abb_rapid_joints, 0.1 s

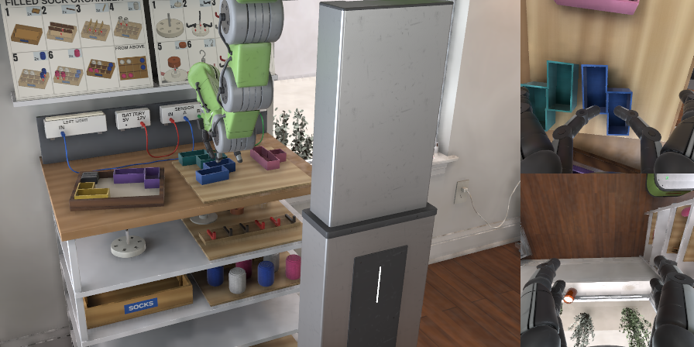R joints 43 68 -16 52 132 131 0, 537 -615 1047, 0 0 -100, 0 100 0, 126, tips 18 -74 147, 18 74 147, -18 74 147, -18 -74 147. L joints -5 13 12 84 140 136 144, 525 109 914, 2 -18 -98, -100 -10 0, 126, tips 18 98 131, 18 -104 128, -18 -18 146, -18 18 146. Torso joints 813. Base. Camera -1079 690 1591, 84 -37 -40, -40 -91 1
T_ROB_R: MoveAbsJ [42.6,68.4,-16.3,52.0,132.4,131.0,-0.2], vmax, fine, tool0;
T_ROB_R: g_MoveTo 126.1;
T_ROB_R: Set_thumb [18.4,-73.8,146.7];
T_ROB_R: Set_index [18.4,73.6,146.7];
T_ROB_R: Set_middle [-18.4,73.6,146.7];
T_ROB_R: Set_ring [-18.4,-73.6,146.7];
T_ROB_L: MoveAbsJ [-5.5,12.6,11.9,84.4,139.9,135.5,143.6], vmax, fine, tool0;
T_ROB_L: g_MoveTo 126.1;
T_ROB_L: Set_thumb [18.4,98.3,130.7];
T_ROB_L: Set_index [18.4,-103.6,127.9];
T_ROB_L: Set_middle [-18.4,-17.9,146.2];
T_ROB_L: Set_ring [-18.4,18.4,146.2];
Set_torso [813.4];
Set_base [0.0,0.0,0.0];

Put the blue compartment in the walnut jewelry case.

T_ROB_R: MoveAbsJ [42.6,68.4,-16.3,51.9,132.5,130.9,-0.1], vmax, fine, tool0;
T_ROB_L: MoveAbsJ [-5.5,13.0,10.3,83.6,142.2,131.9,145.7], vmax, fine, tool0;
T_ROB_L: Set_thumb [18.4,98.4,130.7];
T_ROB_L: Set_index [18.4,-103.8,127.7];
T_ROB_L: Set_middle [-18.4,-18.4,146.3];
T_ROB_L: Set_ring [-18.4,18.3,146.2];
Set_base [0.2,-0.1,0.0];
